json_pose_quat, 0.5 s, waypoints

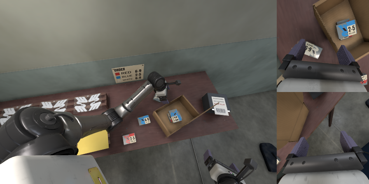R 456 -196 195, 64 22 -74, 33 -94 0, 94. L 560 195 114, 32 -38 -87, -77 -64 0, 94. Base. Camera 202 50 778, 31 37 -88, 77 -64 0
{"right": {"position": [0.456, -0.196, 0.195], "rotation": [0.060, -0.919, -0.159, -0.357], "gripper": 0.094}, "left": {"position": [0.560, 0.195, 0.114], "rotation": [0.110, 0.875, -0.410, 0.234], "gripper": 0.094}, "base": [0.000, 0.000, 0.000]}

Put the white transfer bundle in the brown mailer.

{"right": {"position": [0.456, -0.195, 0.195]}, "left": {"position": [0.555, 0.265, 0.081], "rotation": [0.142, 0.812, -0.520, 0.225]}}
